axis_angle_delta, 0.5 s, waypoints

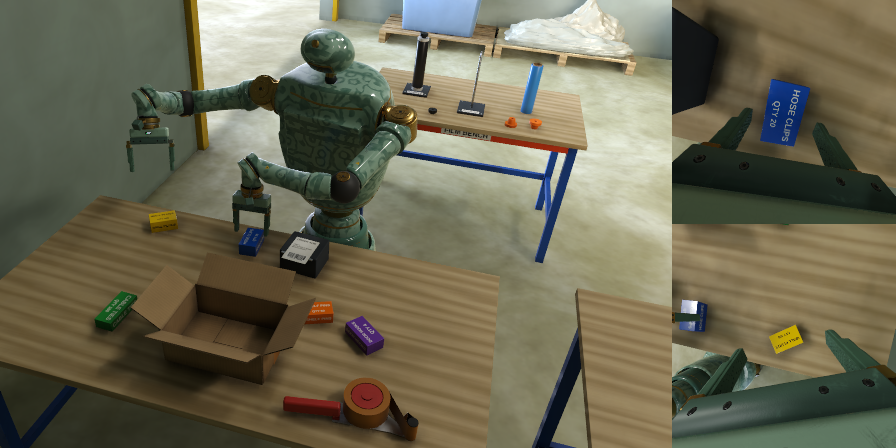R 504 -415 220, 34 24 -91, 56 -83 -1, 110. L 453 -89 65, 13 3 -99, 25 -97 0, 85. Base. Camera 1731 775 1149, -75 -34 -57, -44 90 5

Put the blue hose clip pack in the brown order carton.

right position: 0.0 0.0 0.0
left position: 0.8 0.1 -3.7; rotation: -0.36 -0.93 -0.13 0.3
